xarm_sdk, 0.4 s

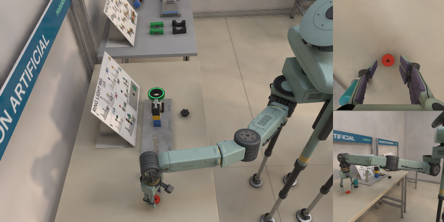R 822 328 888, 0 0 -100, 52 85 0, 58. Camera 759 851 1979, -1 -67 -74, -100 6 -4
arm.set_servo_cartesian([822.4, 328.1, 888.5, -179.9, 0.1, 148.6])
arm.set_gripper_position(408)

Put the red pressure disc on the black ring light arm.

arm.set_servo_cartesian([822.3, 327.5, 878.3, -179.9, 0.2, 148.5])
